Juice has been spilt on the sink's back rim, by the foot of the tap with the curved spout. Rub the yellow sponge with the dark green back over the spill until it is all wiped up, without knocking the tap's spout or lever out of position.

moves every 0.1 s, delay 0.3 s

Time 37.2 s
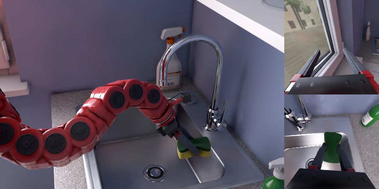C531 R541654426563578505508500400037e465612387 L323601510563507577576513437080e296625420

hold
hold
R488499496500500501500
R474500494500500502500
R455502495500500503500
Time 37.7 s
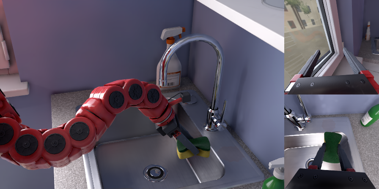C531 R540654426563578505508500400037e465612386 L323601510563507577576513437080e296625420

R442504501500499504500
R437504516500497505500
R438504532499494505500e484501508
R447502550499492504500e492499525
R455502561499491503500e498497536
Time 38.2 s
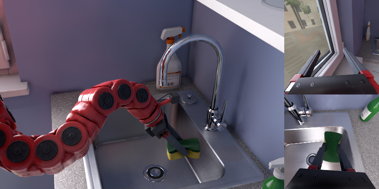C531 R527654425561579505509500400037e458614381 L323601510563507577576513437080e296625420

R461502568500491503500e503492543
R464500571500490502500e503492548
R464499571500491501500
R464498570501492500500
R462498569501493499500
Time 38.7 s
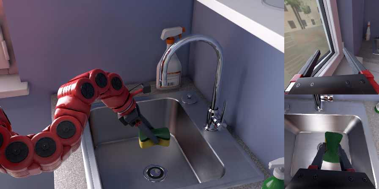C531 R508655445557581511519500402037e456612394 L323601510563507577576513437080e296625420

R462497569501494498500
R461498568501494498500
R460498568501494498500
R458497568501494498500
R458497567501494497500
